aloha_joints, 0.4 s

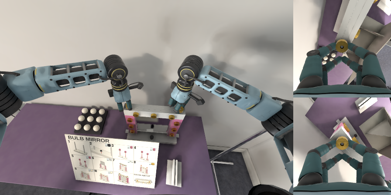R joints 58 42 -63 108 -111 101 105, 451 -158 1060, 0 1 -100, -68 73 0, 22, tips 19 -19 130, 19 19 131, -19 5 127, -19 -6 126. L joints 86 31 -96 98 -95 83 -98, 464 84 1060, 0 0 -100, -97 -25 0, 22, tips 19 18 130, 19 -19 131, -19 -6 126, -19 5 126. Torso joints 854. Base. Head -2 52. Camera 132 -3 1547, 61 -3 -79, -4 -100 0
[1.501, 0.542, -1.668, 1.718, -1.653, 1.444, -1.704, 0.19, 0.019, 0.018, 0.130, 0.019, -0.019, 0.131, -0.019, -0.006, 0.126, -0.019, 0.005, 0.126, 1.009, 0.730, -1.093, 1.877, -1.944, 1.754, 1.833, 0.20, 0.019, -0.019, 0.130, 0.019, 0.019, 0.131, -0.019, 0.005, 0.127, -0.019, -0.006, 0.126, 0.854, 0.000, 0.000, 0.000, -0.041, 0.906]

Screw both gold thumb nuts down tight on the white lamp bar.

[1.511, 0.499, -1.677, 1.629, -1.635, 1.436, -2.777, 0.06, 0.018, 0.001, 0.124, 0.020, 0.008, 0.118, -0.019, 0.004, 0.120, -0.019, -0.005, 0.120, 0.935, 0.747, -0.999, 1.880, -1.987, 1.790, 2.806, 0.06, 0.019, -0.002, 0.124, 0.019, -0.007, 0.119, -0.019, -0.005, 0.121, -0.019, 0.005, 0.121, 0.854, 0.000, 0.000, 0.000, -0.041, 0.906]
